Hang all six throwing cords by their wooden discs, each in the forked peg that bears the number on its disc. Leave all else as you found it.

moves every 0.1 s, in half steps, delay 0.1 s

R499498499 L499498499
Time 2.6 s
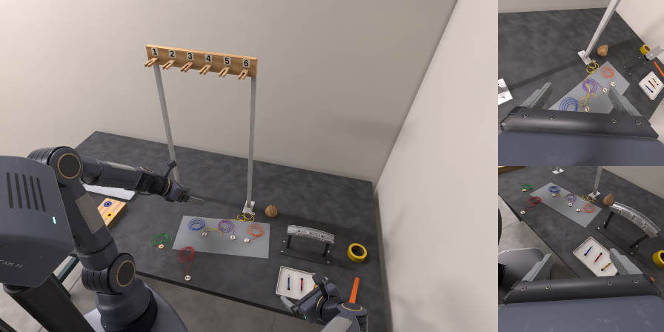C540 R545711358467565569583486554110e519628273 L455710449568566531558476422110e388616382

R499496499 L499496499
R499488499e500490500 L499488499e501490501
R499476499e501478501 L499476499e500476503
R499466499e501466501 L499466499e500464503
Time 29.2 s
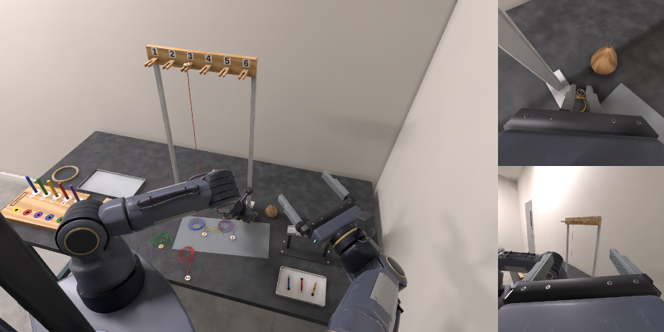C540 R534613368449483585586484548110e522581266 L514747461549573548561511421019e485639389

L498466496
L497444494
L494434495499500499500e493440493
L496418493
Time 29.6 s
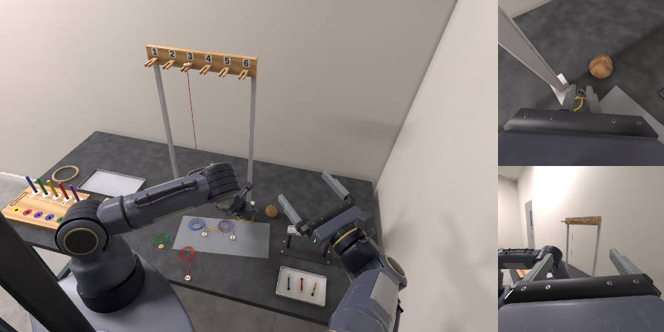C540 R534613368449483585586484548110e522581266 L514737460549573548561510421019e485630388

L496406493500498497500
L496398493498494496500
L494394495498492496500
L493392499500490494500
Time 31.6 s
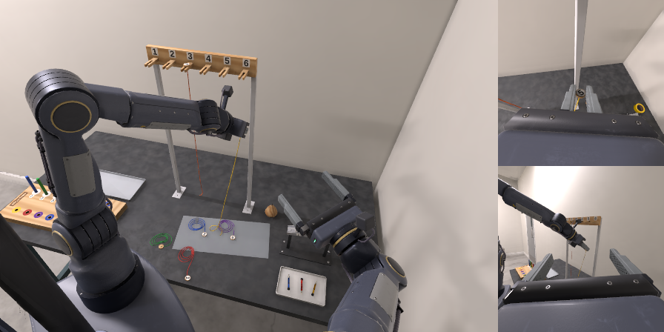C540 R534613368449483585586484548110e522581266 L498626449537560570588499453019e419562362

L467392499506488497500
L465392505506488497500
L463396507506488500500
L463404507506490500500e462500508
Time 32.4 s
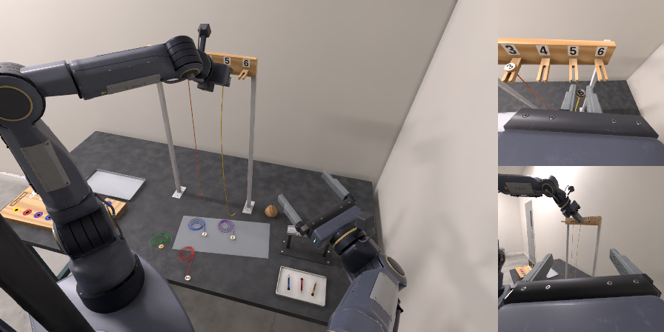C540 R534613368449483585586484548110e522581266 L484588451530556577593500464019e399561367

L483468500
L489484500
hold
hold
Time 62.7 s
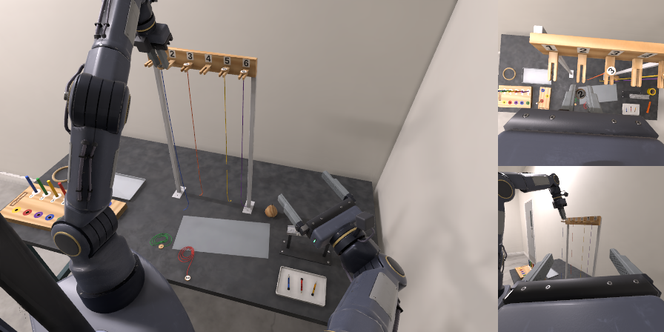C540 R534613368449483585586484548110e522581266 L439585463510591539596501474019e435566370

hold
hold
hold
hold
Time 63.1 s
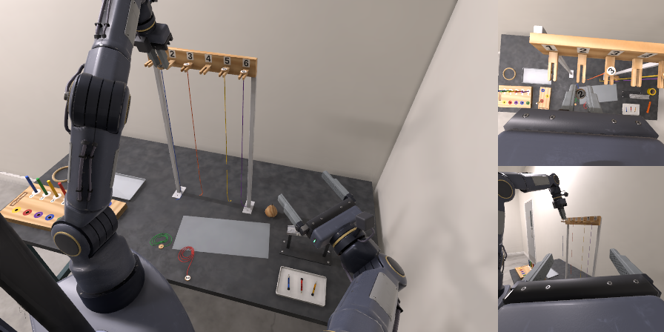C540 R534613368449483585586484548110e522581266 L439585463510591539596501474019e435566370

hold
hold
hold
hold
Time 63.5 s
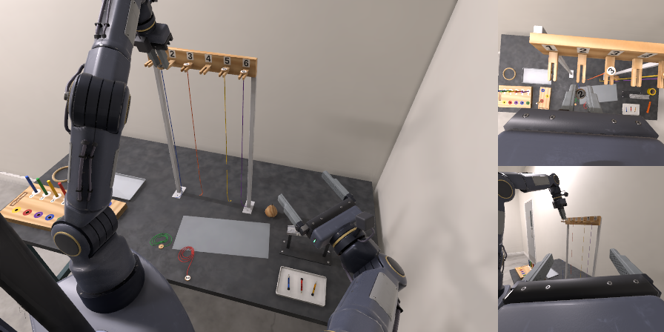C540 R534613368449483585586484548110e522581266 L439585463510591539596501474019e435566370

hold
hold
hold
hold
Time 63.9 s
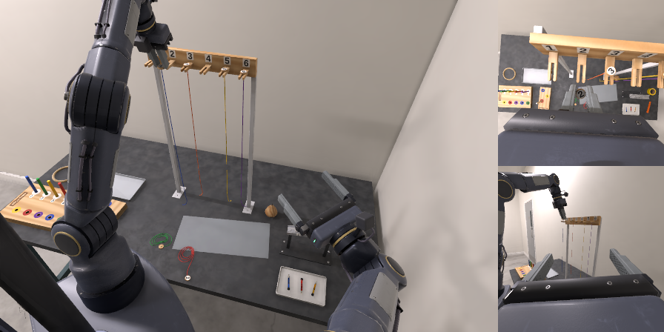C540 R534613368449483585586484548110e522581266 L439585463510591539596501474019e435566370

hold
L497500511
L501502525500498500500
L504502537
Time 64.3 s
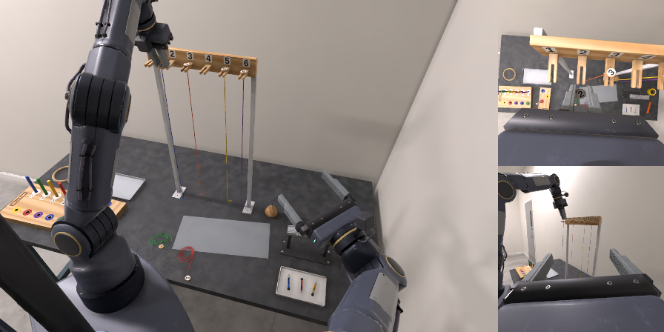C540 R534613368449483585586484548110e522581266 L439586466510592539597501474019e435567373

L507502539501500499500
L507500537
L507500531
L505500521
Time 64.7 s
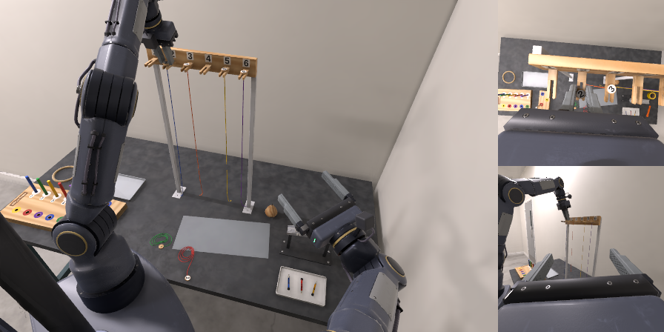C540 R534613368449483585586484548110e522581266 L441586474510591539597500474019e435569381

L503502511500500500514
L500502503
hold
hold
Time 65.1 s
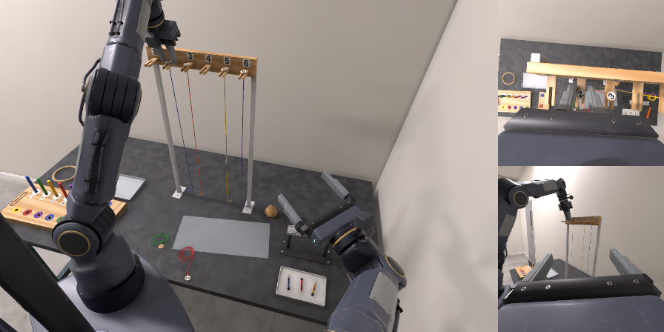C540 R534613368449483585586484548110e522581266 L442587475510591539597500474033e435569383

hold
hold
hold
hold
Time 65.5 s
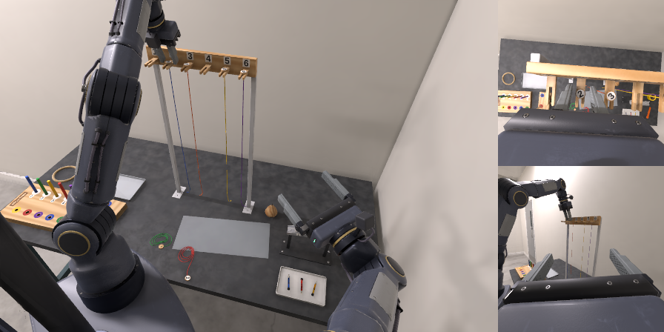C540 R534613368449483585586484548110e522581266 L442587475510591539597500474033e435569383

hold
hold
hold
hold
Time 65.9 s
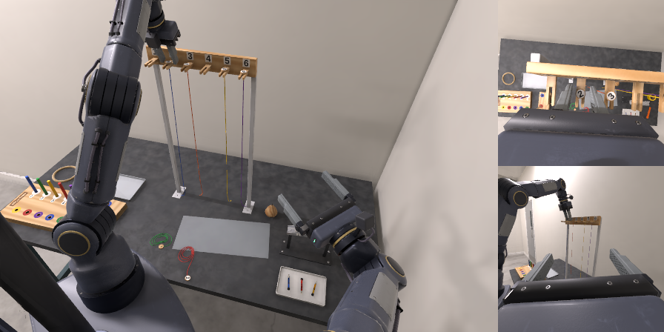C540 R534613368449483585586484548110e522581266 L442587475510591539597500474033e435569383

hold
hold
hold
hold
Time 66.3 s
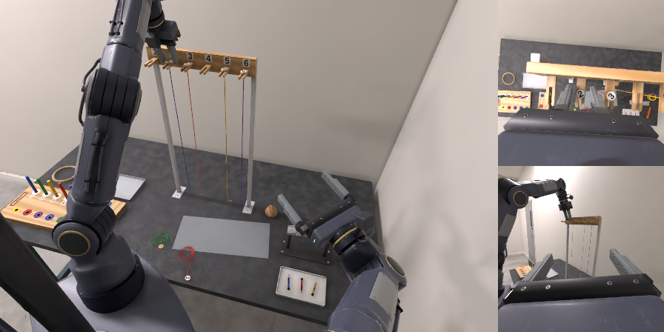C540 R534613368449483585586484548110e522581266 L442587475510591539597500474033e435569383

hold
hold
hold
hold
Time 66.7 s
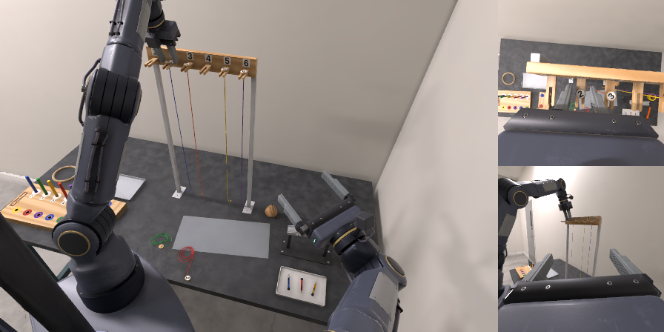C540 R534613368449483585586484548110e522581266 L442587475510591539597500474033e435569383

hold
hold
hold
hold
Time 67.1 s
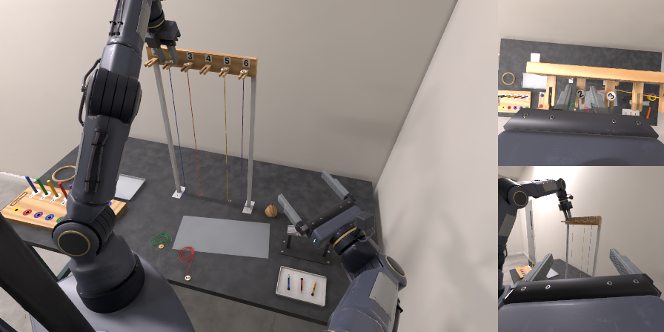C540 R534613368449483585586484548110e522581266 L442587475510591539597500474033e435569383

hold
hold
hold
hold
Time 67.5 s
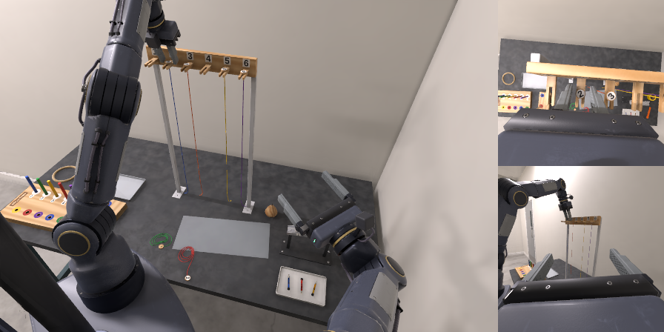C540 R534613368449483585586484548110e522581266 L442587475510591539597500474033e435569383

hold
hold
L491496480
L488494461
L486496440
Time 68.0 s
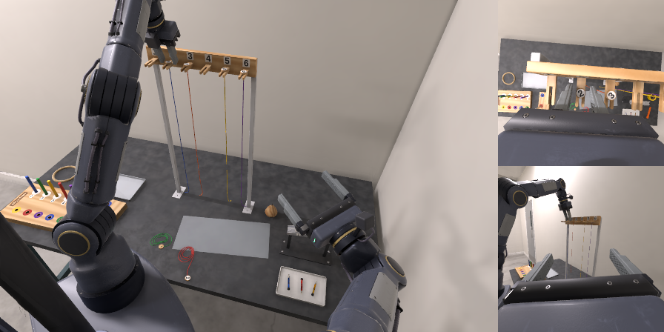C540 R534613368449483585586484548110e522581266 L441586473510591539597500474033e435568379

L485502425
L492520413
L499538405497502500500
L506554404496504502500
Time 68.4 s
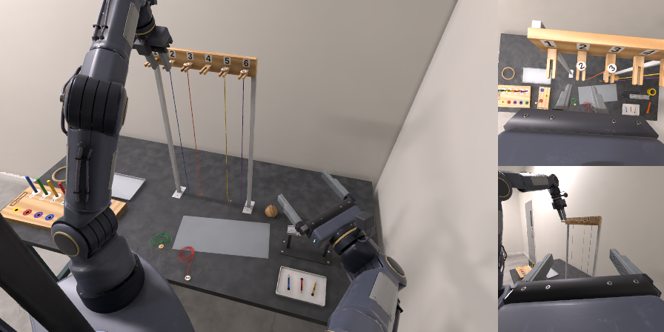C540 R534613368449483585586484548110e522581266 L439589457511591539597500474033e435566358

L509562412496504502500
L510570416496504502500
L512574415493504502500
L510572419493506502500
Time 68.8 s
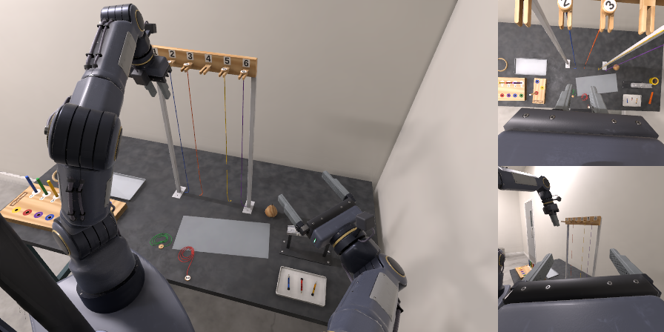C540 R534613368449483585586484548110e522582266 L442603438511592537596500471033e440570339

L511576422494506503500
L511578422494506503500
L511578425493506502500
L509580429493506502500e497530439
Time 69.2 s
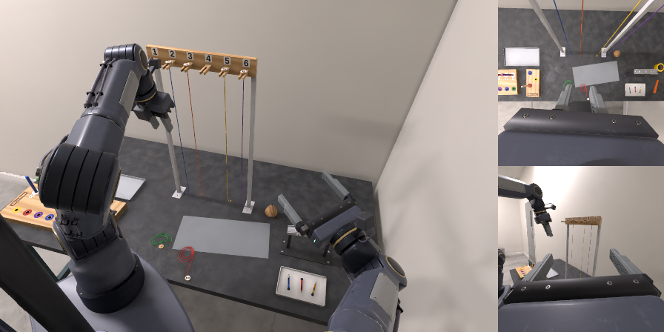C540 R534613368449483585586484548110e522581266 L444619421511594533594500467033e442578323

L508586430493508502500e511542442
L508586433493508502500e527552448
L510590437493506502500
L510590443493506502500
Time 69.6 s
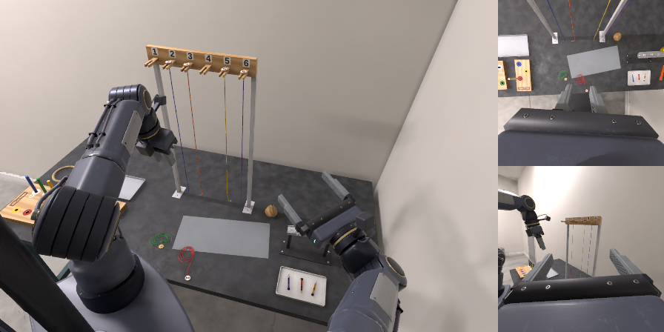C540 R534613368449483585586484548110e522581266 L447638407511595528592500462033e445587311

L508594445493508502500
L509594450494508503500
L512598456494508503500
L517602464493506502500e508518488
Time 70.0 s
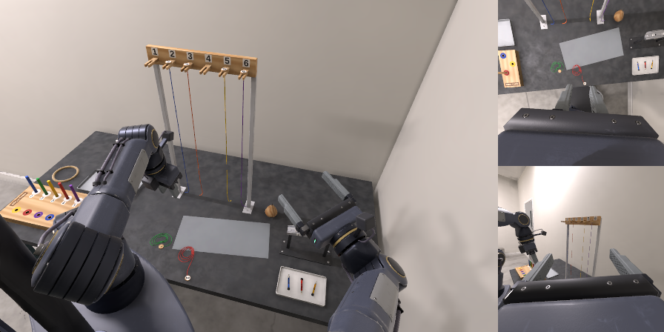C540 R534613367449483585586484548110e522581266 L449658395510597523590501457033e445595303

L523600472493506502500
L525600480494506500500
L528600485496506502500
L527602487496506502500
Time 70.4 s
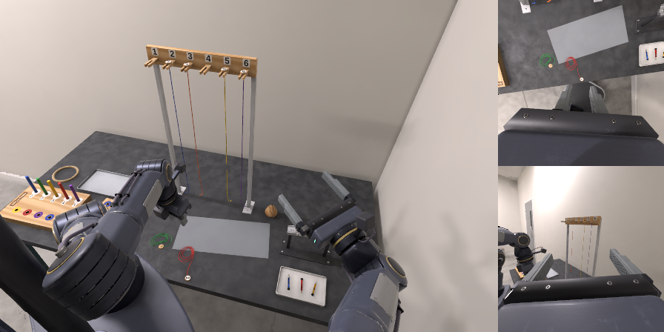C540 R534613368449483585586484548110e522582266 L455680390510598519588500453033e452599306

L524604489496506502500
L514606488496506499500
L504606487496506499500
L491604486497504500500e567572528
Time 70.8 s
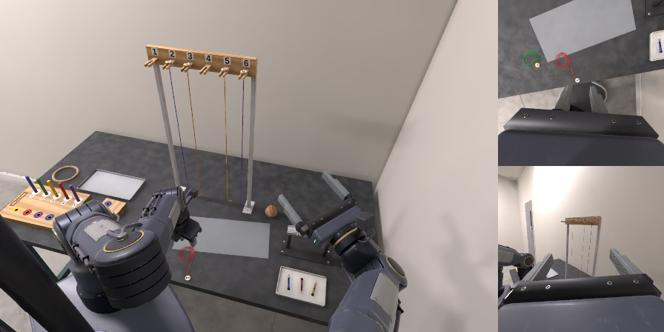C540 R534613368450483585586484548110e522581266 L459703387509598515586500449033e465606313

L481602488497504500500e564598517
L474598487e553612508
L473590485e534614502
L474576487e520598497
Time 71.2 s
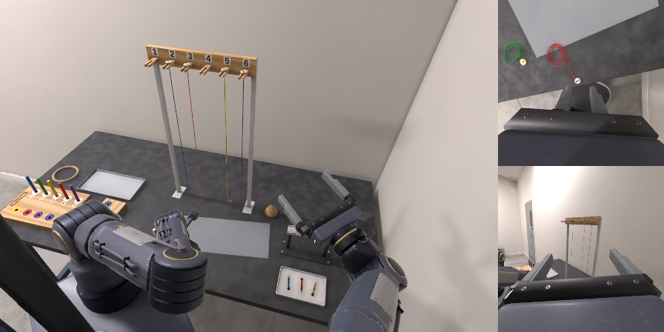C540 R534613368450483585586484548110e522581266 L455725384508599514585501448033e476628315

L479562491e510580498
L484544493e507550504
L489530495e506528511
L494514497e506506508
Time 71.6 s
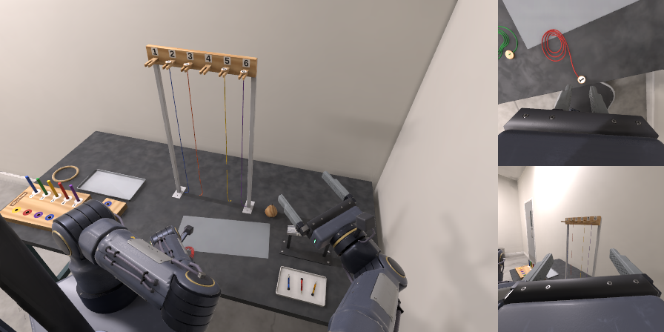C540 R534613368449483585586484548110e522581266 L451737382508599514585500448033e478640315

Le500504503
hold
hold
hold
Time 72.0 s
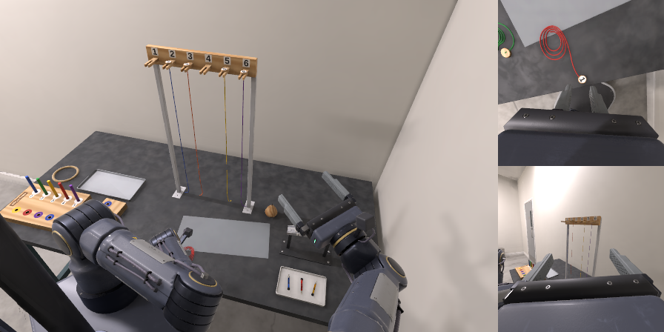C540 R534613368449483585586484548110e522581266 L451738382508599514585500447033e478641315

hold
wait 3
L503518508500502500500e515502522
L510538515e525510543
L513546518e524518542
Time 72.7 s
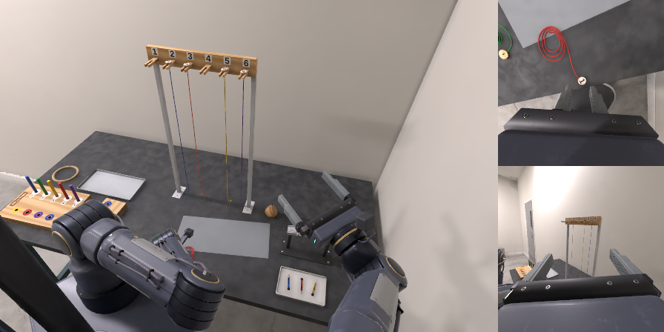C540 R534613367449483585586484548110e522581266 L452742384508599514585500447033e481642320

L509542514e518522533
L503532508e515512531
L502518504500500500500e509504525
L500508503
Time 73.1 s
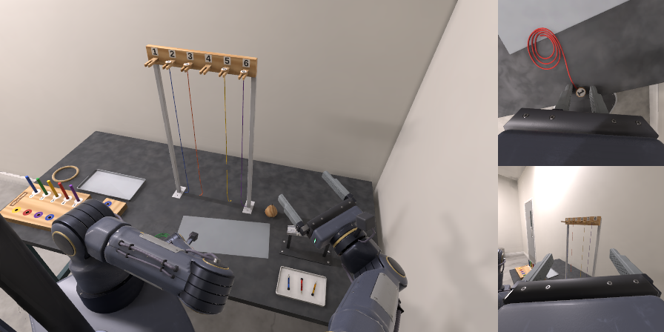C540 R534613368449483585586484548110e522581266 L454749386508599513585500447033e484645326

hold
hold
L497500500500500500483
hold
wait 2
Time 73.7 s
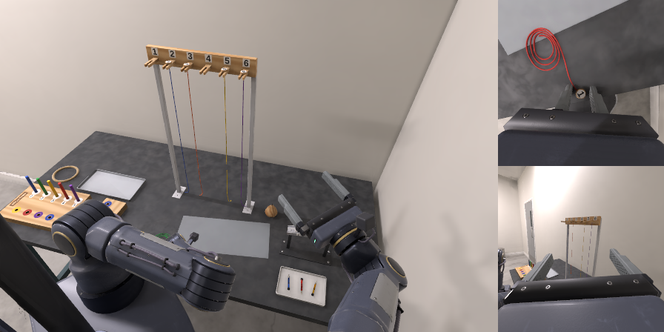C540 R534613368449483585586484548110e522581266 L454749386508599513585500447026e484645326

hold
hold
L497500500500500500495
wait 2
L499482501
L500464503
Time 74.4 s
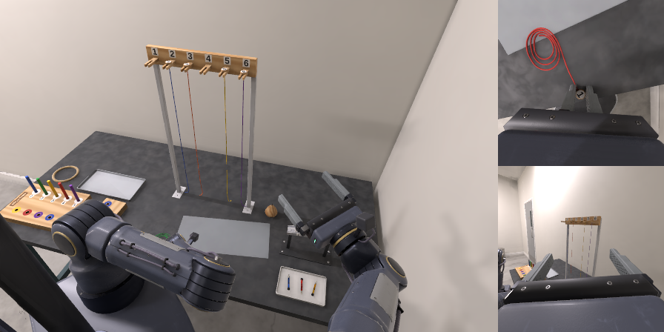C540 R534613368449483585586484548110e522581266 L454749386508599513585501447019e484644326

L500446503
L502434504e493428504
L504418507e485408507
L506406511e476388511
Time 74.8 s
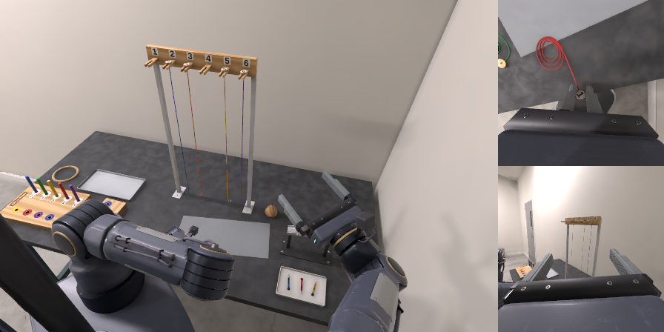C540 R534613368449483585586484548110e522581266 L455737387508599513585500447019e483628327

L507398515501498499500e461372515
L509394522503496497500e444360516
L508396524503494497500e427364513
L505394524504494498500e412378502
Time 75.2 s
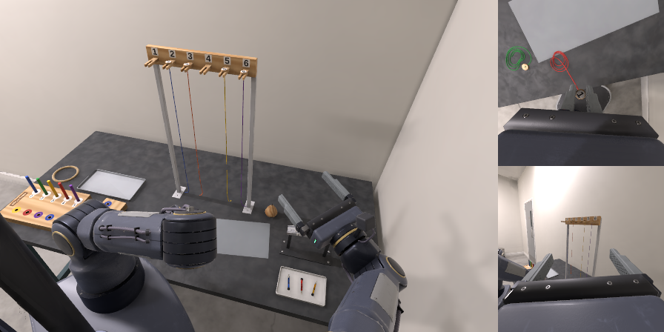C540 R534613368449483585586484548110e522582266 L457715390509599514585500448019e471600330

L498390526504494498500e406400483
L489392526504494498500e411434460
L479392522504494498500e419464446
L474394519507492498500
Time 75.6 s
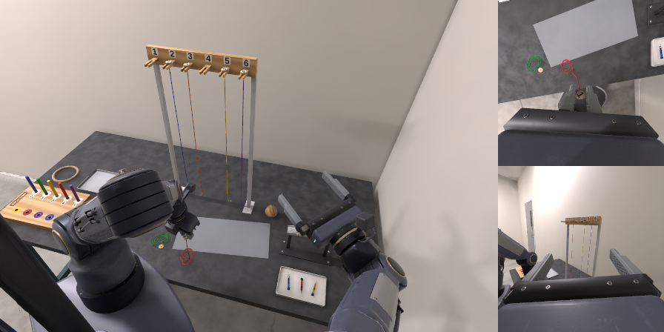C540 R534613368449483585586484548110e522582266 L456692395510598517588499452019e452584324

L472396521507492498500
L471396525506492500500
L473396529504492498500e492518468
L475396535506492497500e514522480
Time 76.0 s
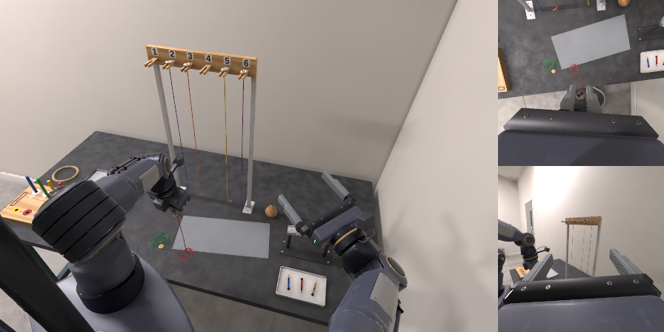C540 R534613367449483585586484548110e522582266 L450670400511597521590499457019e443584314

L478398540507492498500
L479400546507492498500
L477400550507492498500
L477402553507492498500
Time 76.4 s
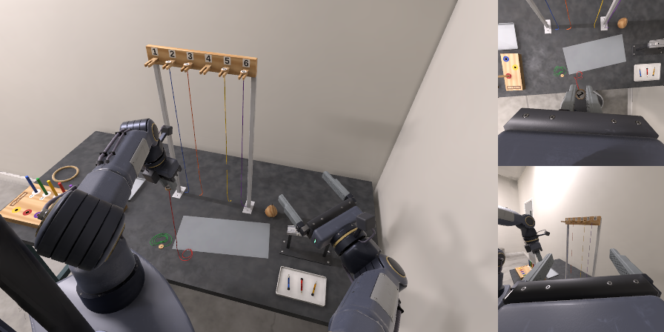C540 R534613368449483585586484548110e522581266 L446649408512596526593499462019e445583316

L478404559506492497500e498470545
R497498500 L478408561504492498500e496466551
L475408564507492498500
L474412566507494498500
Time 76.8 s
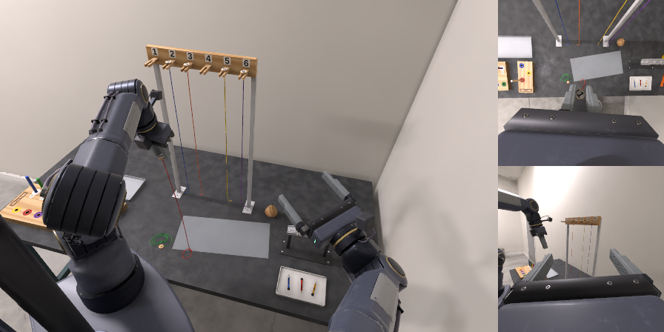C540 R534613368449483585586484548110e522581266 L441628421511595530595500468019e444577327

L474416569507494498500
L472418573506494500500
L471422574504494498500e479470574
L470426576506494497500e474470574
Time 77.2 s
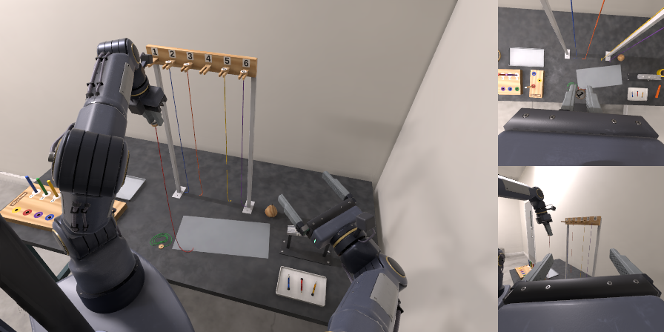C540 R534613368450483585586484548110e522581266 L436611436510593535596500472019e441570342

L470428579506494497500e471474577
L468430580504494498500
L470438576504496498500
L472446570504498498500
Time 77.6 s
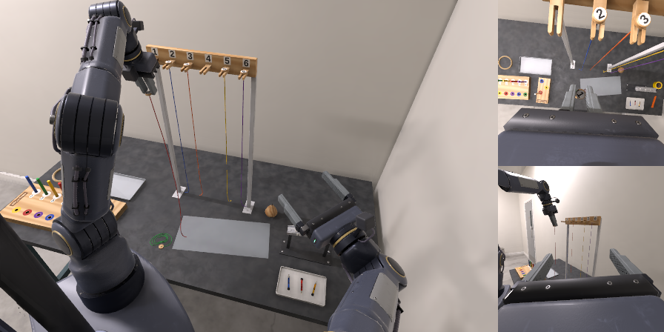C540 R534613368450483585586484548110e522581266 L430596452509592537597500477019e435565359

L476454560
L480464550503500500500
L485474536
L488482524
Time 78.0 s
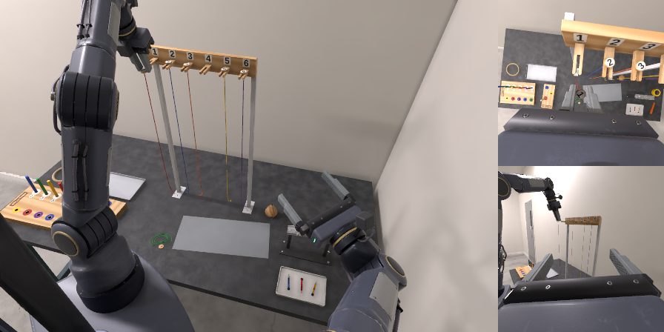C540 R534613368450483585586484548110e522581266 L425587465509592539597500477019e429564372

L493490510
L497496503
hold
hold
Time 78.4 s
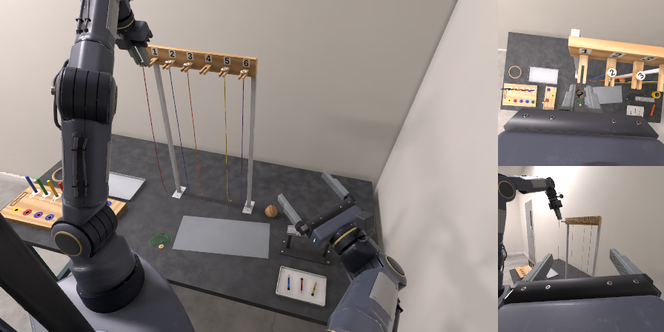C540 R534613368449483585586484548110e522581266 L424585467510591539597500477019e428565374

hold
hold
L497498497
hold
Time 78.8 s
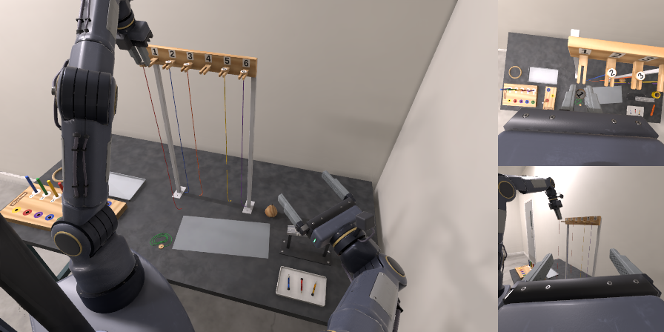C540 R534613368449483585586484548110e522581266 L424585467510591539597500477019e428565374

L497500497
L497500497
hold
hold
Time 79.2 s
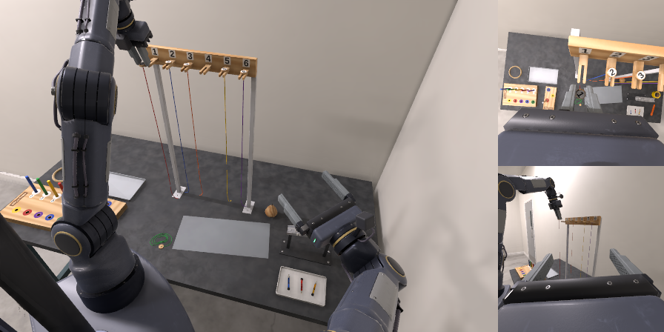C540 R534613368449483585586484548110e522581266 L424585467510591539597500477019e428564373

hold
hold
hold
hold
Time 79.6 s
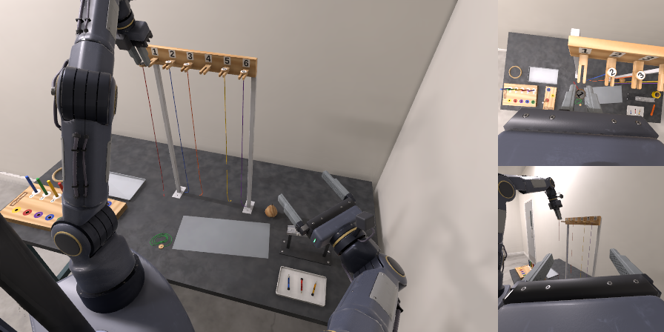C540 R534613368449483585586484548110e522581266 L424585467509591539597500477019e428564373

hold
hold
hold
hold
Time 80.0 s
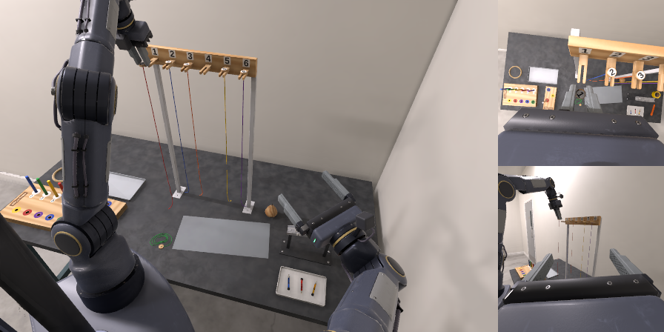C540 R534613368449483585586484548110e522581266 L424585467509591539597500477019e428564373

hold
hold
L500500511
L504502525
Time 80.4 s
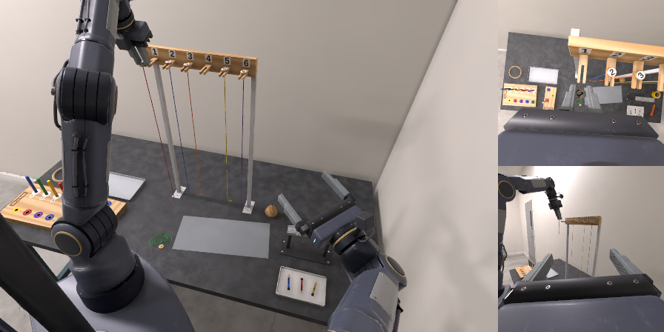C540 R534613368449483585586484548110e522581266 L424585467509591539597500477019e428565374

L505502535
L507500539
L507500537
L505500530
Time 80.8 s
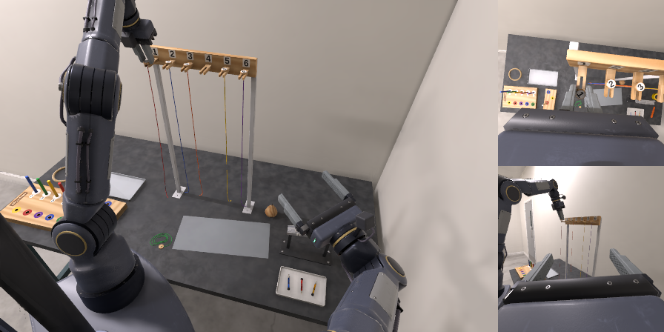C540 R534613368449483585586484548110e522581266 L426586475509592539597500477019e428567383

L505500518
L502502510503498500514
L500502503
L499500499500500500500
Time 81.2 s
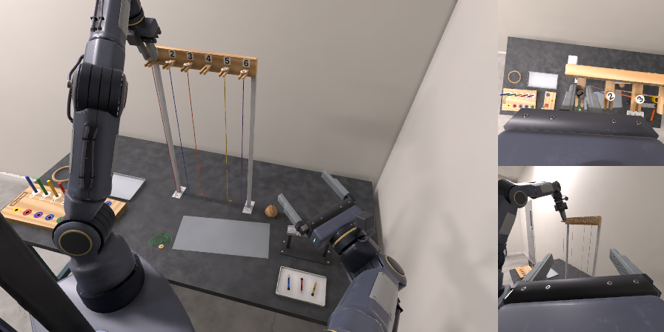C540 R534613368449483585586484548110e522581266 L427586479509591540598500478019e428568386

hold
hold
hold
hold
